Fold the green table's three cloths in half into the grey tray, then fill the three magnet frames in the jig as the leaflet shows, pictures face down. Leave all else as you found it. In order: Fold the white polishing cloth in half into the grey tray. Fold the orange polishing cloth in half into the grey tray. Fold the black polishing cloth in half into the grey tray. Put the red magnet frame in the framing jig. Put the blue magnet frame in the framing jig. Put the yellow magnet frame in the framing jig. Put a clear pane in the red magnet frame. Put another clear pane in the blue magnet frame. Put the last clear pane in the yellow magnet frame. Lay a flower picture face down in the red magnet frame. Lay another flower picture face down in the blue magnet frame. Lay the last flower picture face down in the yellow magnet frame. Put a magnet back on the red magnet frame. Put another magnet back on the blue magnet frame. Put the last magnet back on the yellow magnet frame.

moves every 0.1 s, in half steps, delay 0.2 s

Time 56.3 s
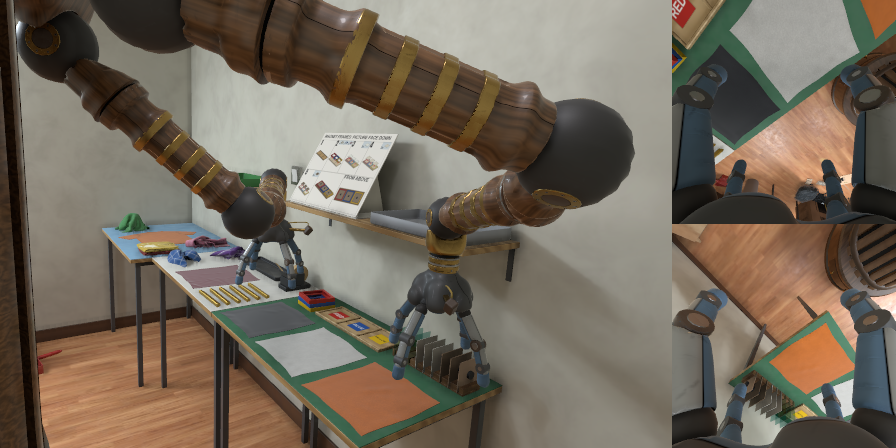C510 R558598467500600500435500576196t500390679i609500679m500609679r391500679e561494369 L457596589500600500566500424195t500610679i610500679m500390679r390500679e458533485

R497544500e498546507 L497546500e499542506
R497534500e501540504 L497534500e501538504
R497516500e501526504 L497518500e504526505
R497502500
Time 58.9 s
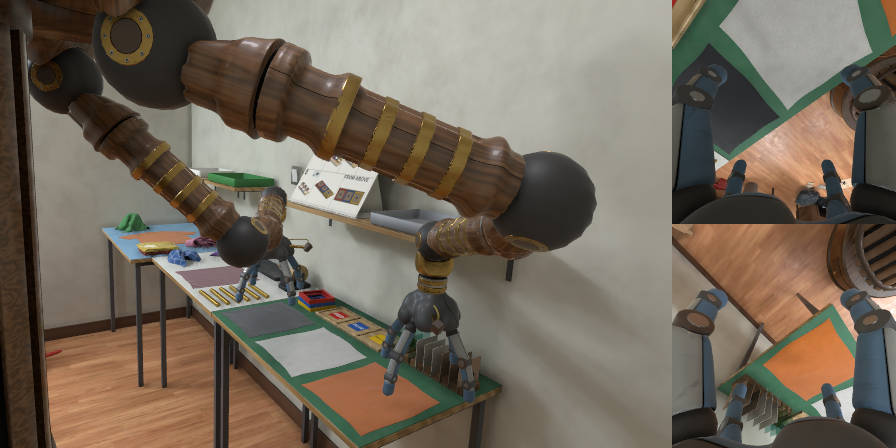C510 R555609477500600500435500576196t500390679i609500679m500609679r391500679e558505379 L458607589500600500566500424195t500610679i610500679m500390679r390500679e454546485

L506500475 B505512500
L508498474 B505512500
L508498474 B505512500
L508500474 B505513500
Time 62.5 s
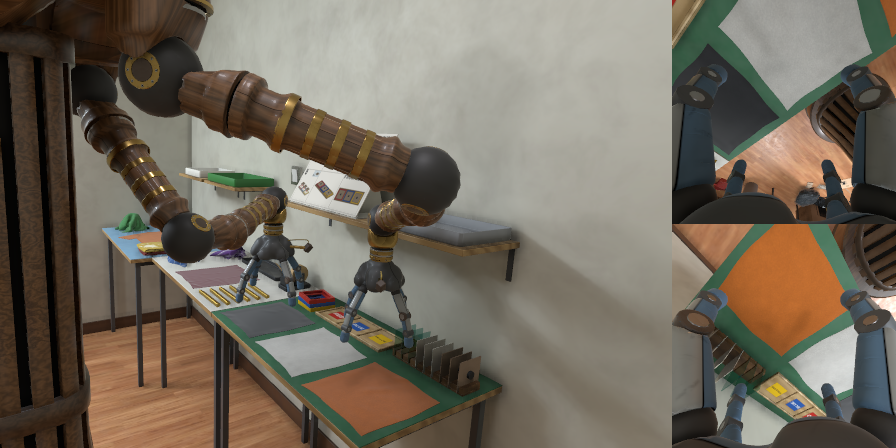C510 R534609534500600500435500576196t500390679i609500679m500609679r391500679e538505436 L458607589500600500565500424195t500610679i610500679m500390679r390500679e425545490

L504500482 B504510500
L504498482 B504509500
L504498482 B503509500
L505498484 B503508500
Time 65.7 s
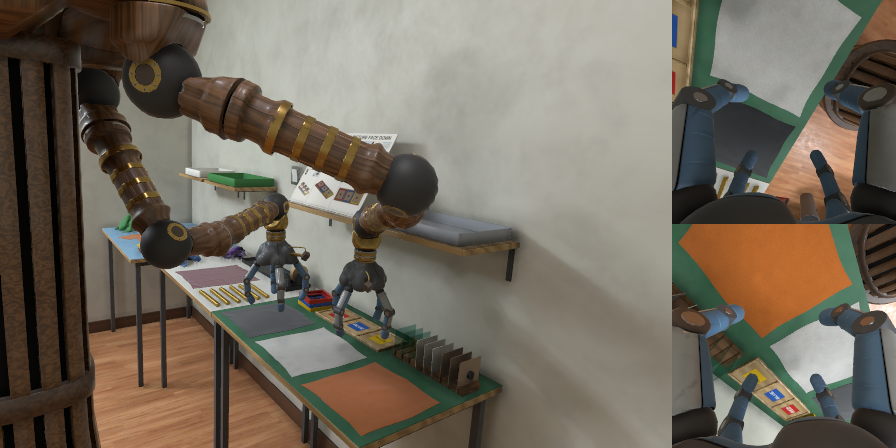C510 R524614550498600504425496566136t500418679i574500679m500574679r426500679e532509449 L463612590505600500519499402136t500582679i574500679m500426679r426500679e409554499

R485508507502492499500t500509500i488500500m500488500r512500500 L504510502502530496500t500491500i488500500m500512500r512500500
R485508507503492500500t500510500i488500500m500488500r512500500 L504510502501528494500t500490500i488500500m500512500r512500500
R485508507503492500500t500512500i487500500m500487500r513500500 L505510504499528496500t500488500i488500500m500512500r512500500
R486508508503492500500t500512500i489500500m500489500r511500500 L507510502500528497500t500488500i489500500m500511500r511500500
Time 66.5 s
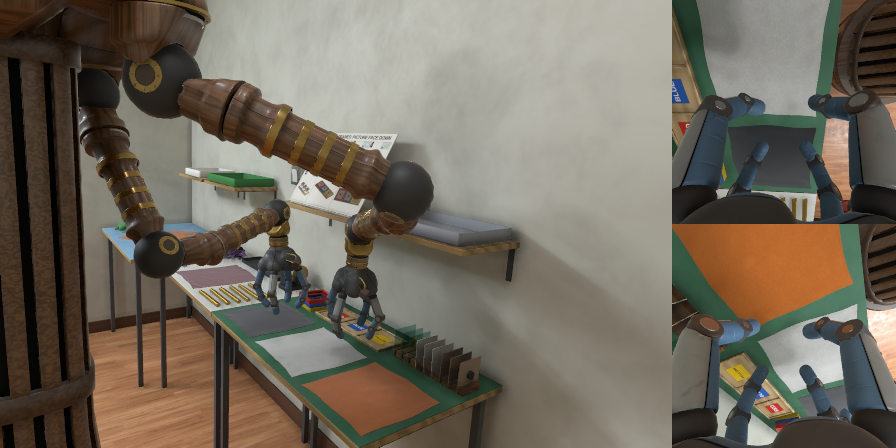C510 R519618553497600508418493556084t500445679i548500679m500548679r452500679e531512450 L467617591510600498475501403084t500555679i548500679m500452679r452500679e402561507

R485510507503494500500t500504500i501500500m500501500r500500499 L505510504500528497500t500496500i500500499m500500499r500500499
R486508508503492500500t500507499i495500499m500495499r505500499 L507508502501528494500t500493499i494500498m500506498r506500498
R486508508501492502500t500500501i508500502m500508502r492500502e500500513 L505510504501528494500t500500501i508500502m500492502r492500502
R485508507501492502500 L507510502500528497500m500495502r495500502
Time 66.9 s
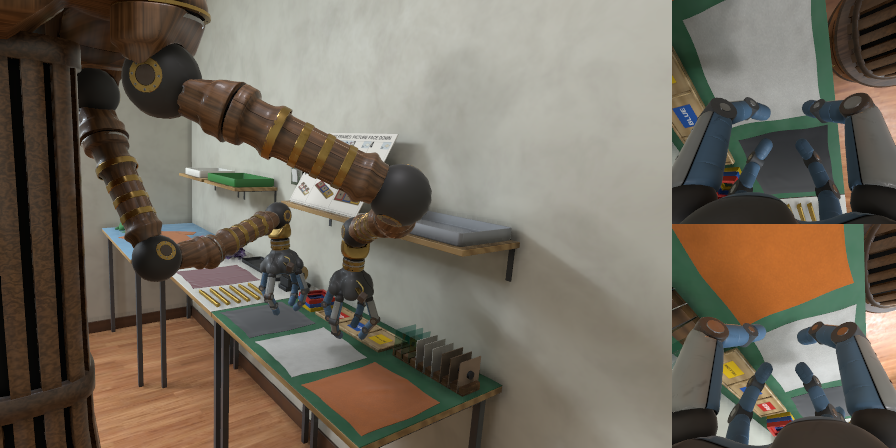C510 R516620554496599510415492551068t500453678i541500677m500541677r460500677e531513451 L469619591511599496454502411068t500547678i541500677m500459677r459500677e399565511

R486506505503492500500r494500502 L507510502500528497500i506500502m500494502r494500502
R485506507503492500500 L505508504501530494500e498506520
R485508507503492500500 L506508501501530494500
R485508507503492500500 L506510501500528497500
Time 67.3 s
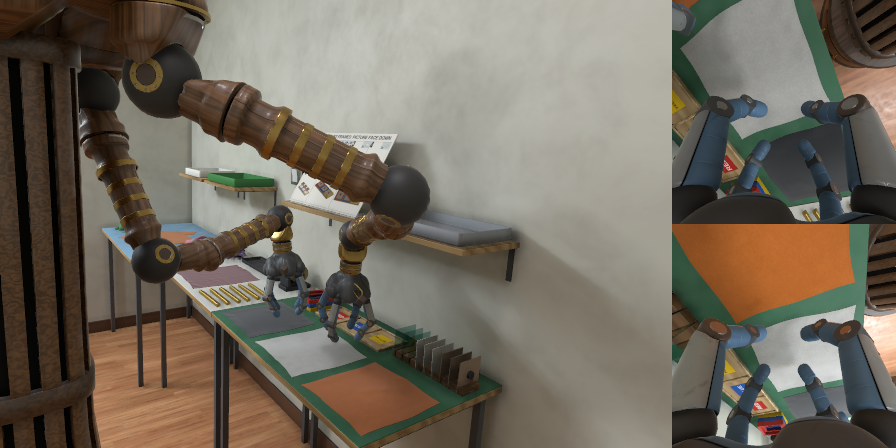C510 R514622556495599510412490547073t500454678i546500678m500546678r454500678e531514453 L471621592512599494438503422072t500547678i546500678m500454679r454500679e398567515

R485508507503492500500 L505510504500528497500
R486508508503494500500 L505508504501528494500
R486508508503494500500 L507508502501528494500
R485508507503492500500 L507510502500528497500
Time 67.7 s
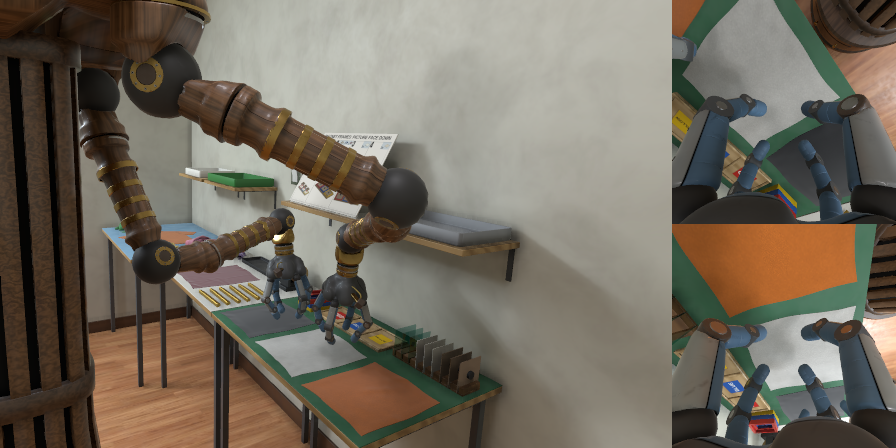C510 R511624558493599512409489540073t500453679i546500678m500546678r453500679e530515454 L473624592513599491420506440073t500547678i547500679m500454679r454500679e396569520

R486508505503492500500 L507510502500530497500
R486508505503492500500 L507508502501530494500
R485508507503492500500 L505508504501528494500
R485508507502492499500 L504510502500528497500
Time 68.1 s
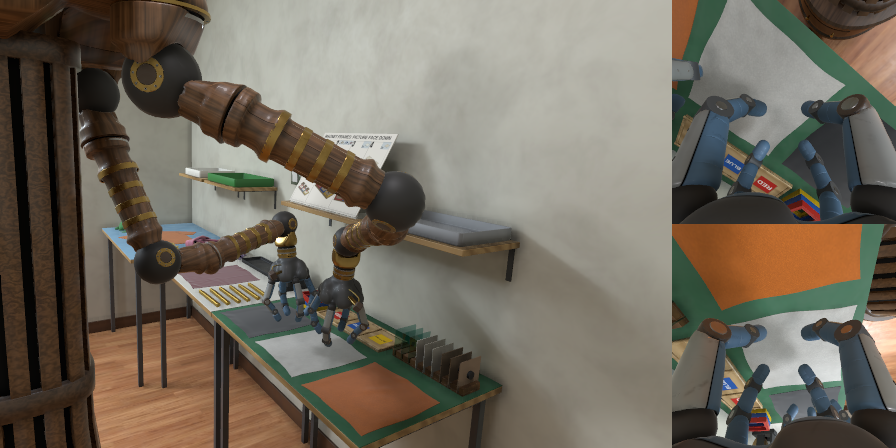C510 R508626559492599514407488535074t500453679i546500678m500546678r453500679e529517455 L475626593513599489410507457073t500547678i547500679m500454679r454500679e396570523

R486508508502492499500 L507510502500528497500e513498513
R486508508503492500500 L507510502501528494500e511498511
R485508507503494500500 L507508502501528494500
R485508507503494500500 L507508502502528496500
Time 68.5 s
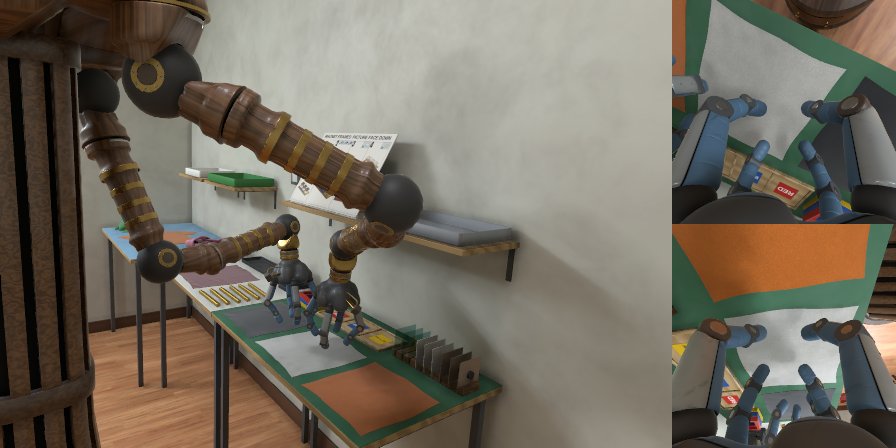C510 R505629561491599515405487528074t500453679i546500678m500546678r453500679e528518456 L477629593513598486402510481073t500547678i547500679m500454679r454500679e396570528

R485508507503492500500 L507508502502528496500
R488508507503492500500 L507508502500528497500
R488506507503494500500 L504508502500526497500
R489506506503494500500 L504506502500522497500
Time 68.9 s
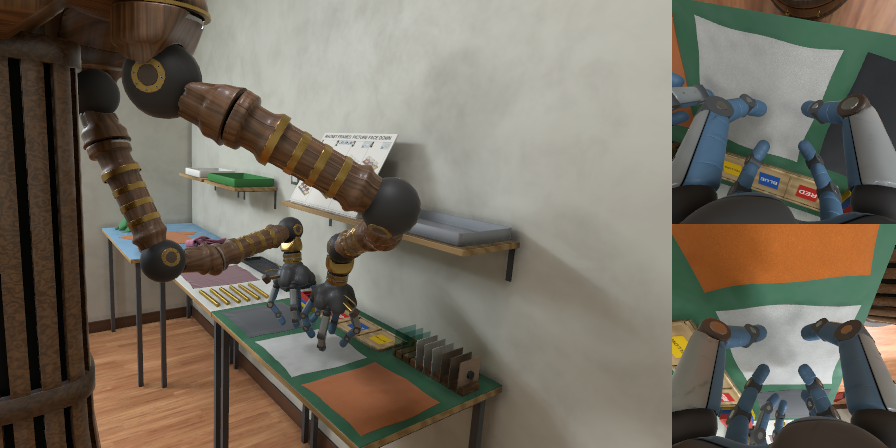C510 R502631562490598516404486523074t500453679i546500678m500546678r453500679e528520458 L479631594513598484401513503073t500547678i547500679m500454679r454500679e397570531

R491504502 L503504500500514497500
R493500501500498500500 L500502500500508497500
R496498501
L497498500500502500500
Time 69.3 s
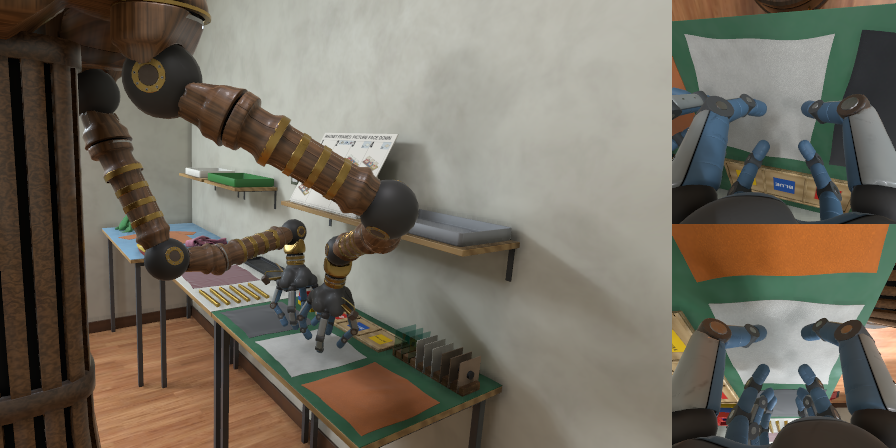C510 R501633563489598517403486519074t500453679i546500678m500546678r453500679e527521458 L480632594512598483403515517073t500547678i547500679m500454679r454500679e397570533

hold
hold
hold
hold
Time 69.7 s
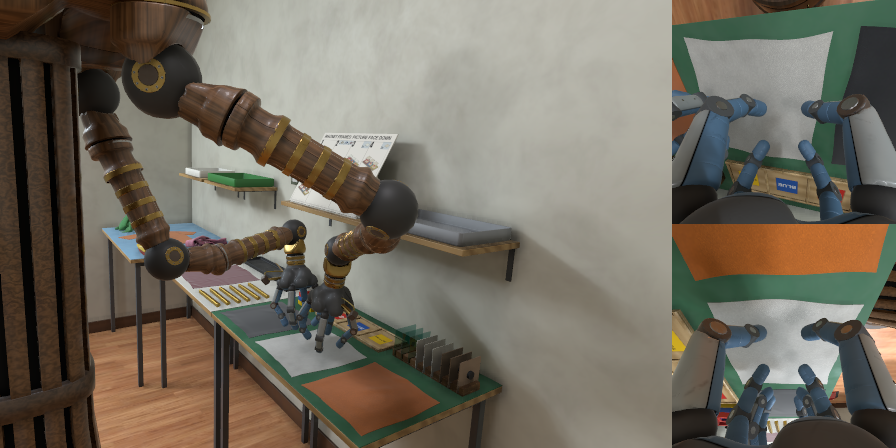C510 R501632564489598517403485519074t500453679i546500678m500546678r453500679e527521458 L480632594511598483403515519073t500547678i547500679m500454679r454500679e398570533

R496498501 L496498501
R494498499
L494498499
R497498500
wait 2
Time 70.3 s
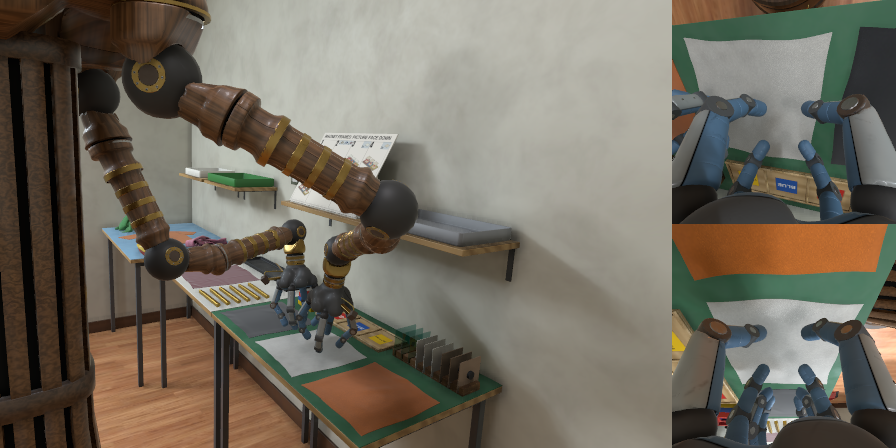C510 R500632564489598517403486519074t500453679i546500678m500546678r453500679e527521458 L480632594511598483403515519073t500547678i547500679m500454679r454500679e397570533

R497502500 L500502500
R499506498 L499506498
R499512498 L499512498
R499516498 L498518497
R499520498 L499522496
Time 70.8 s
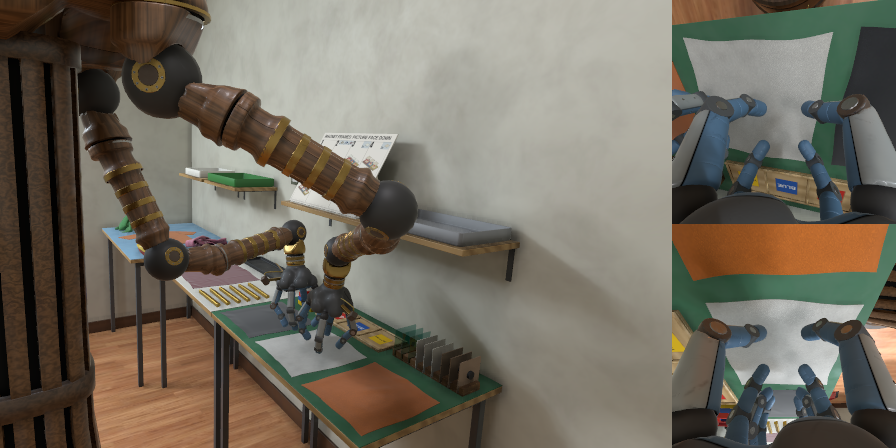C510 R500634563489598517403486519074t500453679i546500678m500546678r453500679e527521458 L480633594511598483403515519073t500547678i547500679m500454679r454500679e397571533

R498522497e495508509 L502524496e506496498
R498522497 L502522496e508496497
R499518498 L499518496
R499512498 L498512497
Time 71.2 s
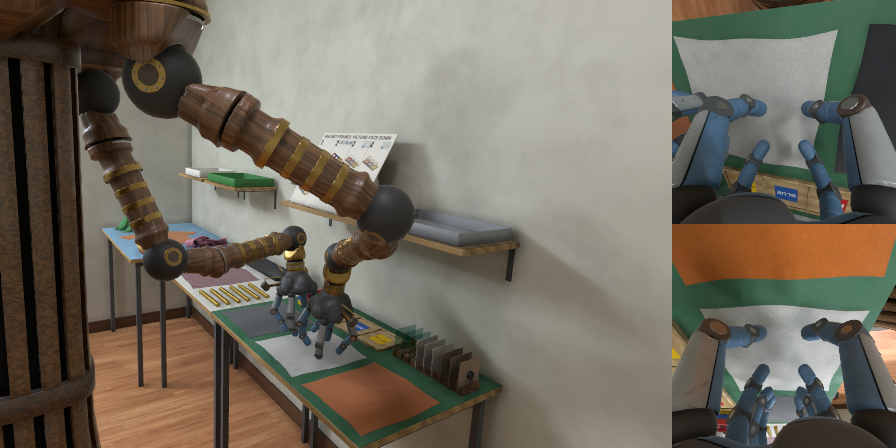C510 R501638563489598517403485519074t500453679i546500678m500546678r453500679e526523459 L481638593511598482403515519073t500547678i547500679m500454679r454500679e397571533

R497506500 L499508498
R497504500
hold
hold
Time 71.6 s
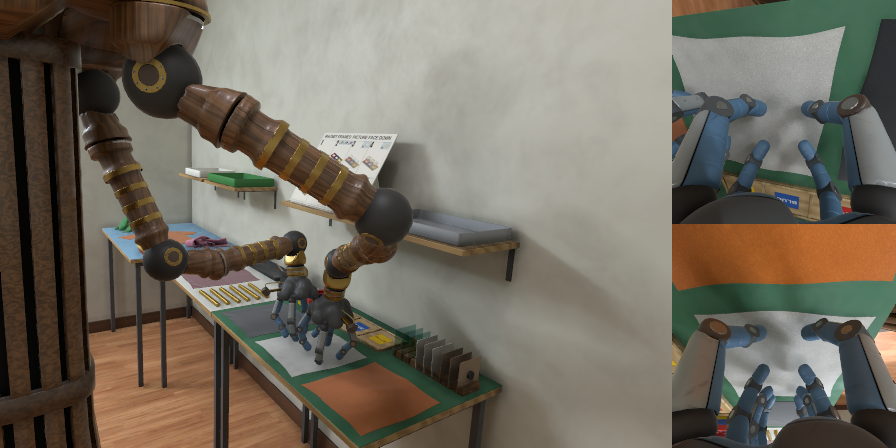C510 R501641563489598517403485519074t500453679i546500678m500546678r453500679e525525459 L481641592511598482403515519073t500547678i547500679m500454679r454500679e397571533

hold
L497500500
R498500501 L497502500
R497504502 L497504500
R496504501 L497504500
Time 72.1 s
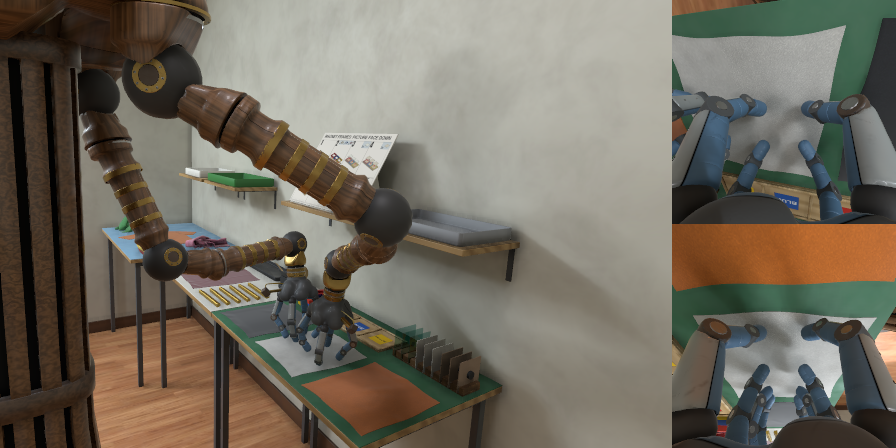C510 R501642563489598517403486519074t500453679i546500678m500546678r453500679e525525459 L481642592511598483403515519073t500547678i547500679m500454679r454500679e396571533

R496504501 L499504498
L499504498
R497502500 L499504498
R498504501
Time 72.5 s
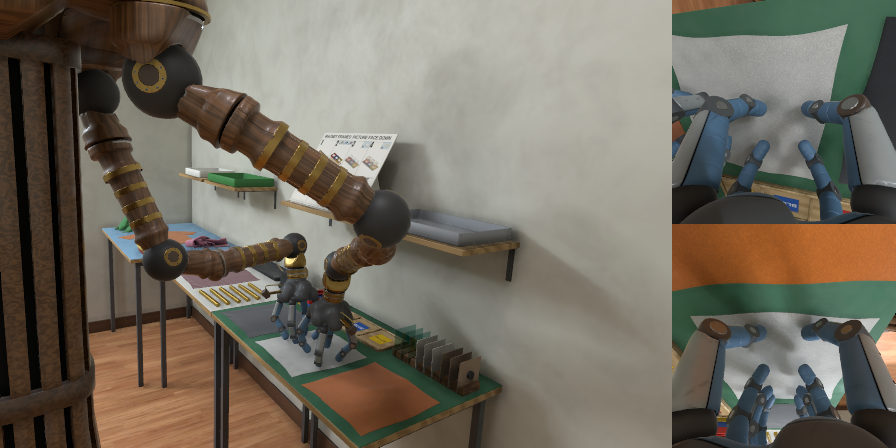C510 R501643563489598517403486519074t500453679i546500678m500546678r453500679e524525460 L481643592511598483403515519073t500547678i547500679m500454679r454500679e396571533

Lt500500501
hold
L499504498
Rt500499501i500499501
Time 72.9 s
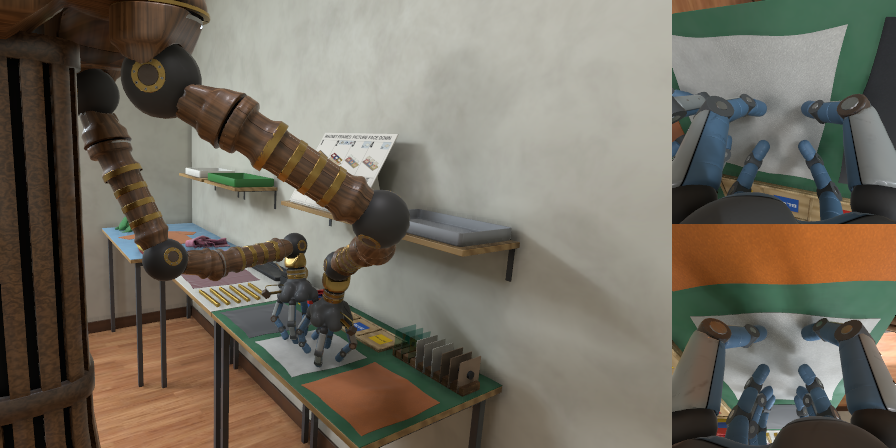C510 R501643563489598517403486519073t500454678i546500678m500546678r453500679e524526460 L481643592511598483403514519073t500546679i547500679m500454679r454500679e397571533

hold
hold
Rt500499501i501499501
Lr499500501
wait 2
R497504500t500505500i495499500m500496500r505500500 Lt500495500i495500500m500505500r505500500
R499504498 L497506500
R499504496t500506500i494499500r505500500 L496506501t500498500i495500500m500505500r506500500
Rt500506500i494499500m500496501r505500500 L497506502t500501500i495500500m500505500r506500500
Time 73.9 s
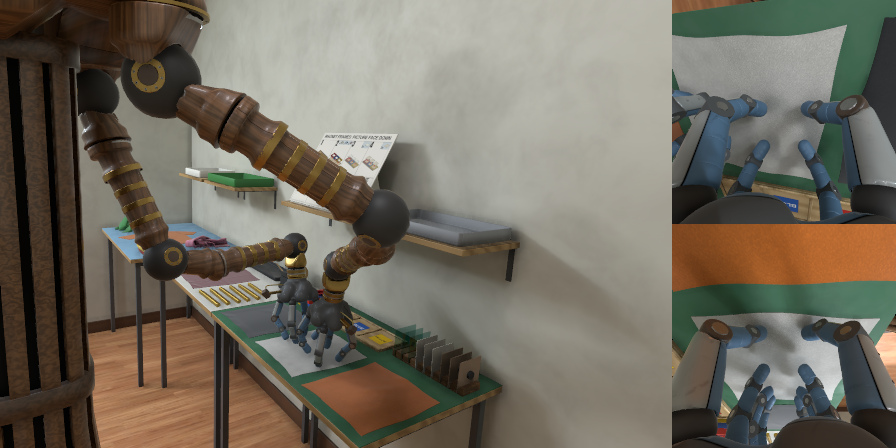C510 R501643563489598517403486519068t500457679i544501679m500544678r456500679e524525460 L481643592510598483403514518068t500545679i543500679m500457679r456500679e397571533

R500504497t500505500i494499500m500496501r505500500 L498504504t500501500i495500500m500505500r506501500
R500504497t500506500i494499500m500496500r505500500 L498506504i495500500m500505500r506501500
R498504497t500506500i494499500m500494500r506500500 L495506504i495500500m500505500r506500499
R498504497t500506500i494499500m500494500r506500500 Li495500500m500505500r507500499
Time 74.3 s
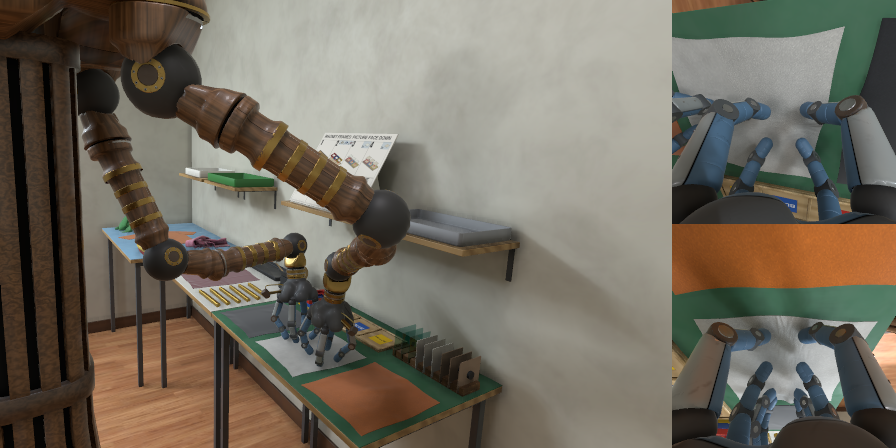C510 R502643562489598517403486519058t500463679i539501679m500540679r462500679e524525460 L481643593511598483403514518062t500544679i538500679m500462679r461500679e397571534

R498504497t500506500i494499500m500495500r506500500 L494506505i495500500m500505500
R499504496t500506500i494499500m500494500r506500500 Li495500500m500505500r505500500
Rt500506500i494498500m500494500r506500500 L495506506i495500500m500505500r504500500
R499506498t500506500i493498500m500494500r506500500 L493506508i495500500m500505500r504500500
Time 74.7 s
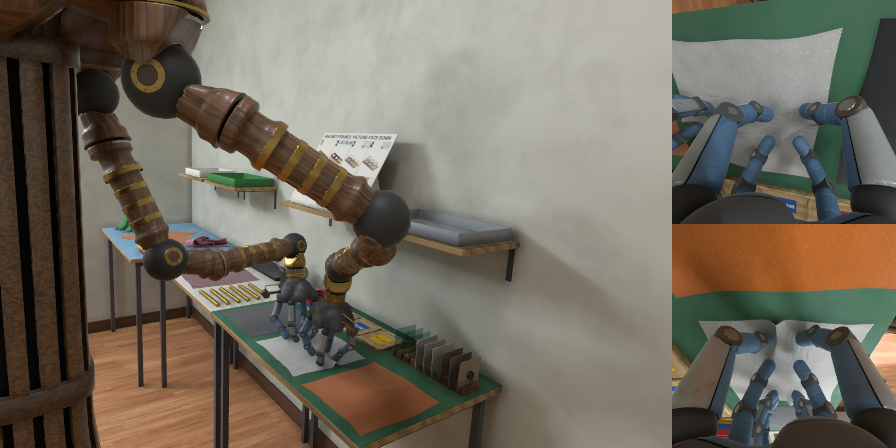C510 R502643561489598517403486519044t500470679i533502680m500533679r469500679e524525459 L480643593511598483403514518055t500542678i532500679m500468679r468500679e397571534

R500506497t500506499i493498499m500494499r506500499 L493506508i495500500m500505500r505500500
Rt500506499i493497499m500494499r506500499 L493506508i495500500m500505500r505500500
R500504497t500505500i493497499m500494500r506500500 L493508508i495500500m500505500r505500500
R500504497t500504501r505500500 L493508508i494500500m500505500r505500500
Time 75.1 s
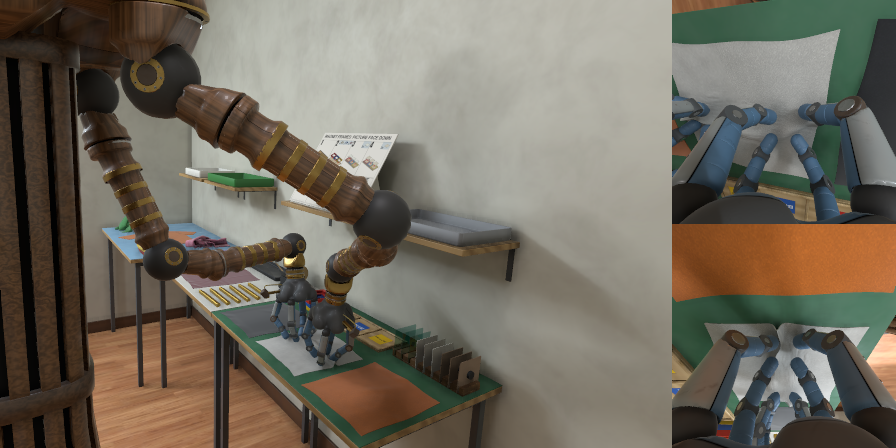C510 R502644560489598517403486519029t500478678i527503679m500526679r476500679e524526458 L480643594511598482403514518047t500541677i527500679m500474679r473500679e397571534

R502504499t500504501i495498500m500495500r505500500 L495506509i494500500m500506500r505500500
R500504497t500504500i495498500m500494499r506500499 L495506509i494500500m500506500r505500500
R499504496t500505500i495498500m500494500r506500500 L493508508i494500500m500506500r505500500
Rt500505500i495498500m500495500r506500500 L492508506i494500500m500506500r505500500
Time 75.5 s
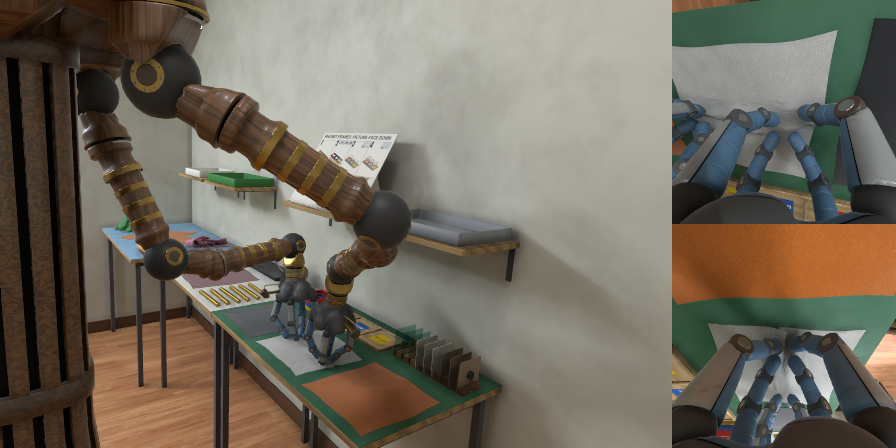C510 R503644560489598517403486519018t500483679i521502679m500520679r481500679e524526457 L479644595511598482403514518040t500540677i520500679m500480679r478500679e397571535

R500506497t500505500i495498500m500495500r506500500 L492508506i494500499m500506499r505501499
R502506496t500505500i494498500m500493499r507500499 L493506508i493500499m500506499r506501499
Rt500506500i500498500m500492499r507500499 L493508508i494500500m500506500r505500500
R503506498t500506499m500492498r508500498 L493508508i495500500m500505500
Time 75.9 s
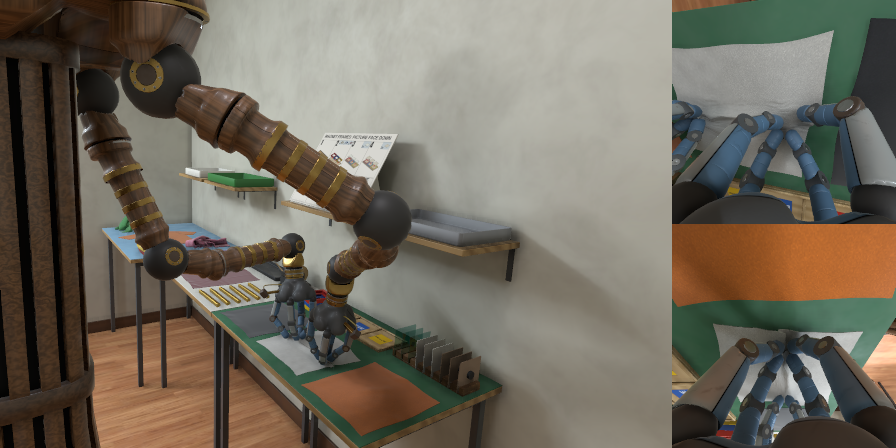C510 R503644559489598517403485519009t500489679i517503679m500517680r486500680e525525457 L479644596511598482403514518032t500538676i513500679m500487679r484500678e397571535

R502506496t500504499m500491498r503499498 Li493500500m500506499r505500500
Rt500501499m499490498 Li492499501m500509501r506500500
Rt500500499m499490500 Li491499499r506500499
Rm499490499 Lm501510498r508500501
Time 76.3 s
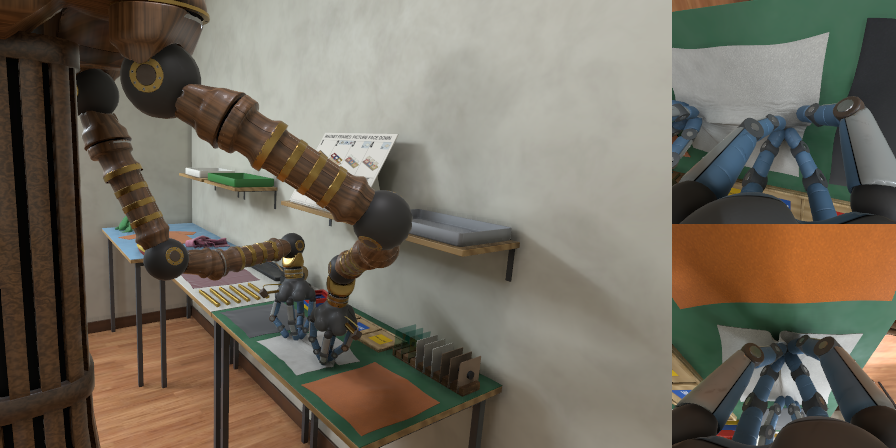C510 R503644559489598518403485519002t500492680i518503679m501513681r487502681e525525456 L479644596511598482403514518029t500538676i510501681m499489681r487500680e397571535

Rt500507497i493497497m500489494r510499495 Lr509500500
Rt500516491i480497488m500477482r523499486 L494508502t500504502i497497499m500509496r509500499
Rt500524484i469497479m500466471r534499476 L493510501t500494499i482497491m499524488r516499488
Rt500526482i467497477m499463469r535499474 L493508501t500485494i467497479m498538477r527500477
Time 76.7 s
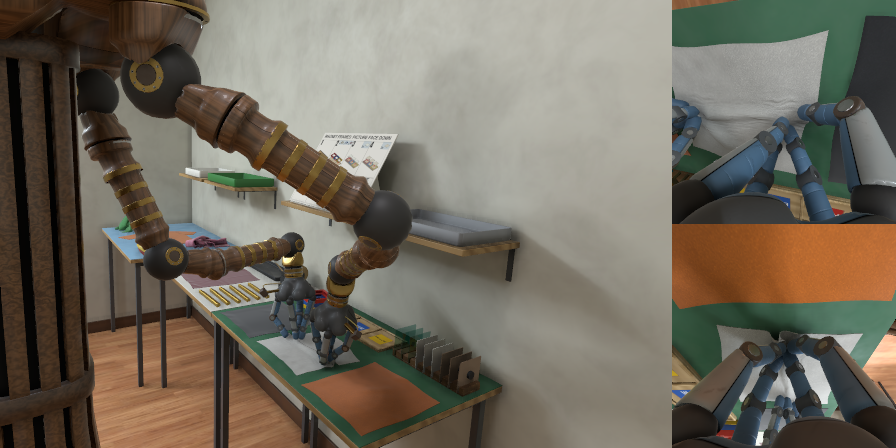C510 R503644559489598518403485519000t500491680i517503679m501509682r488501679e525525456 L479643597512598483403515518032t500540677i507503682m502488684r492500682e396571535

Rm498464471 Lt500479490i456497469m498548467r537500467
Ri469497478 Lt500484492m498545468r540498472
Rr533498475 Lt500491497r541496474
Lt500497500r542495474
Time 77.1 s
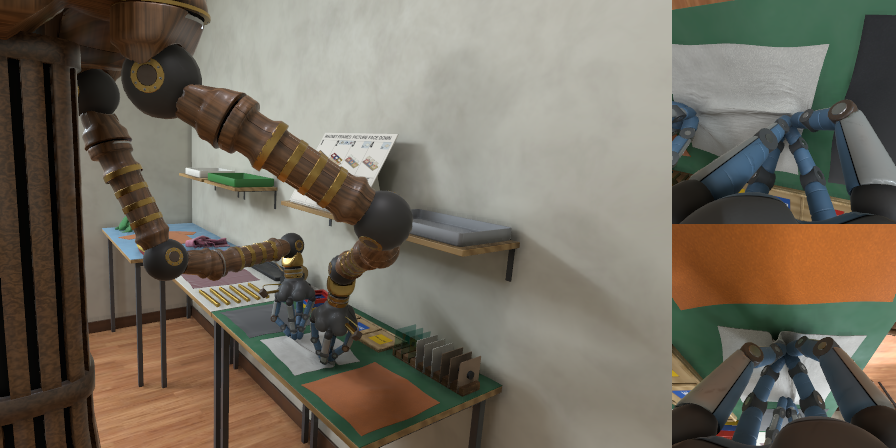C510 R504644559489598518403486519000t500492679i515503677m502508680r490502678e525525456 L479644597512598483403515519006t500522669i504510681m503496681r492505680e396571535

Lt500496499r541496472
Lt500495498i461488472m488537473
Lt500510508i509490505m483493505r494506503
Lt500511508
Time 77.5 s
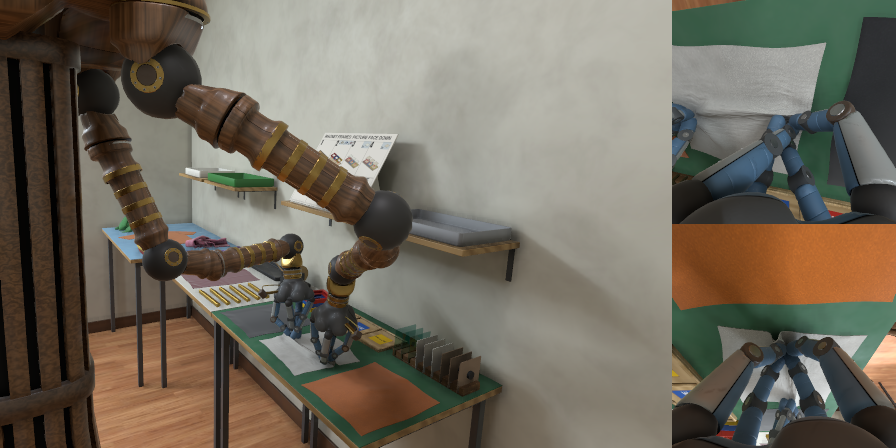C510 R504644559489598517403486519000t500492679i515503677m502508680r490502678e525525456 L478645597511598483403515519000t500522670i478512665m515514670r509493674e396571535

Lt500508507
Lt500502504
Lt500498503
Lt500493502m491499501r503509499
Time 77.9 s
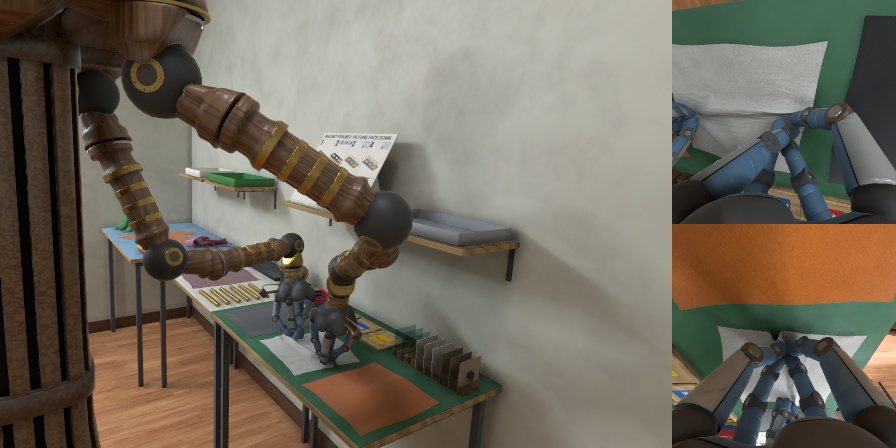C510 R504644559489598518403486519000t500492679i515503677m502508680r490502678e525525456 L478644596511598483403515519009t500527677i492508675m509499680r494491681e396571535

Lt500493501
R497500500 L500502500t500492497i500492500m491511494r514508493
R496496501 L502498499t500484492i485493491m491527484r530508483
R496490501 L502492499t500476485i473493480m492539472r542508471
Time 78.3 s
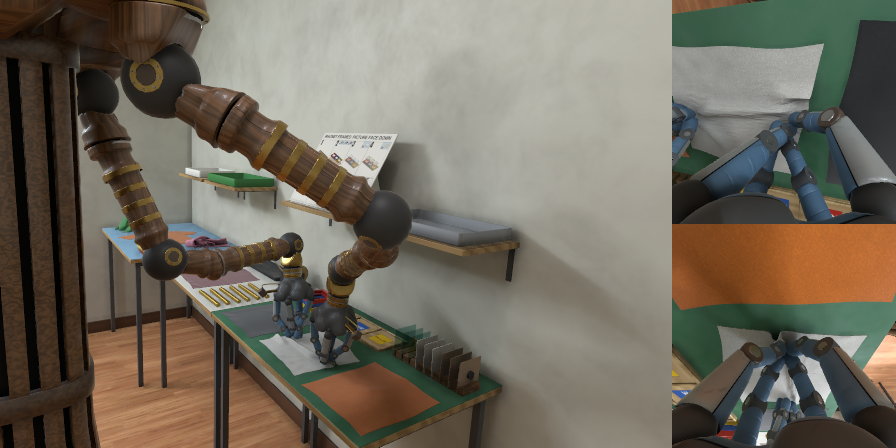C510 R504644559489598518403486519000t500492679i515503677m502508680r490502678e525525456 L478643597511598483403514518006t500522679i494507675m508496681r493492682e396571535

R496484498 L499484498i474493479m491538472r542508470
R496484498 L497482500t500500503i518491511m489492505r498509502
R497490500 Lt500504505
Lt500505506
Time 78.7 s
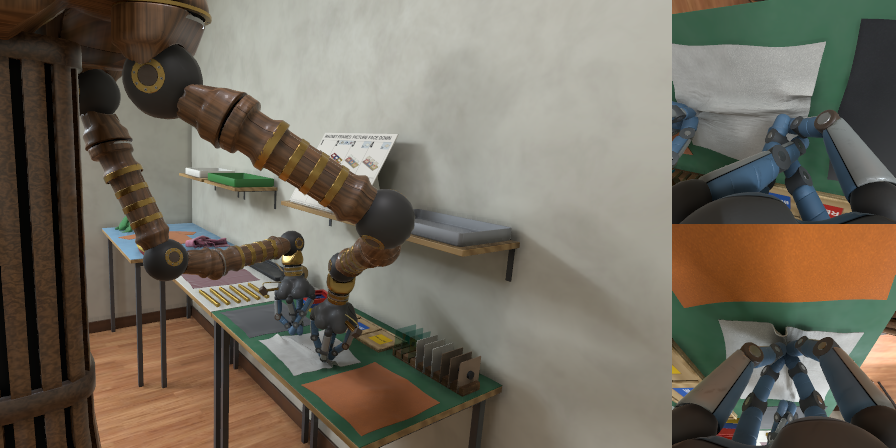C510 R503642558489598517403486519000t500492679i515503677m502508680r490502678e525524455 L478641597511598483403515519000t500510673i473510661m515516669r511488673e396571535

Lt500499503i524490511m486485506r491509502
L497496500t500499501i528495509m489484502r488508500
R497498500 L496490501500498500500t500505500i530495509m495478503r484504499
L494484502501494502500t500511499i532496510m492476503r482504499
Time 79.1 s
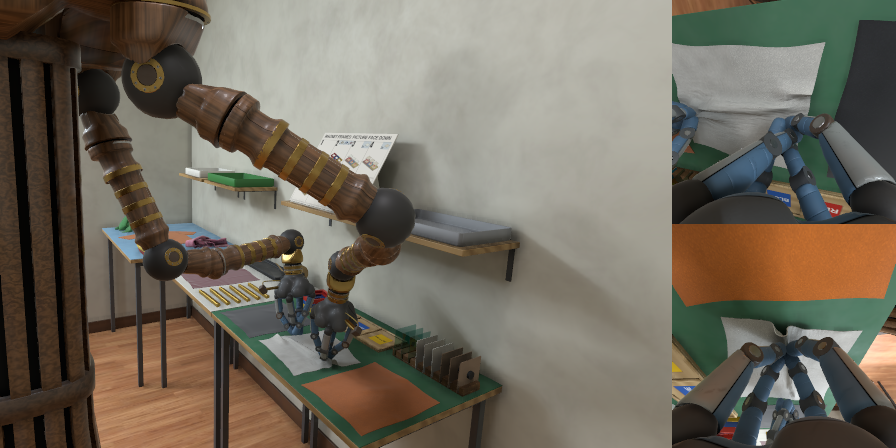C510 R504641559489598517403486519000t500492679i515503677m502508680r490502678e525524455 L478641597511598483403515519000t500513680i487508667m510500676r495492680e396571535

L491480505502488503500t500513499i532497510m496478502r482504499
L488478504502482503500t500514499i524497504m495479500r481505500
L486482505504478505500t500517500i526496503m497481500r481504500
L485486504504474505500t500511500
